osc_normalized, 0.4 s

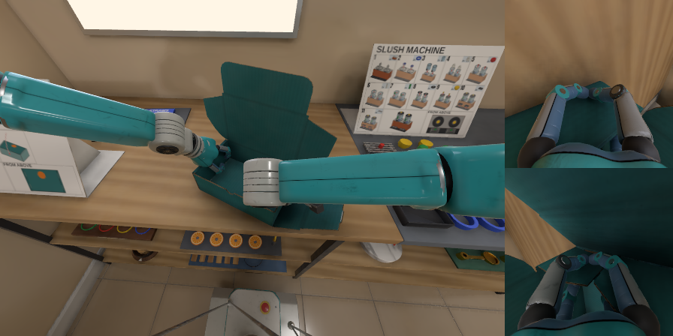R 417 -67 833, 51 -30 -81, -14 90 -42, 4, tips 0 -9 123, 9 0 123, 0 8 124, -8 0 123. L 522 135 827, 47 -30 -83, 86 37 35, 14, tips 0 8 119, 9 0 119, 0 -20 119, -21 0 120. Base. Head 4 49. Camera 152 6 1221, 65 4 -76, 7 -100 0

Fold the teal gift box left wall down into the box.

[-0.001, -0.003, 0.025, 0.042, 0.063, 0.054, 0.58, 0.000, -0.093, 0.003, 0.093, 0.000, 0.003, 0.000, 0.097, 0.002, -0.090, 0.000, 0.002, -0.001, 0.000, 0.003, 0.000, 0.000, 0.000, 0.99, 0.000, -0.013, -0.004, -0.006, 0.000, 0.000, 0.000, 0.009, -0.004, 0.000, 0.000, 0.000, 0.000, 0.000, 0.000, 0.000, 0.000]
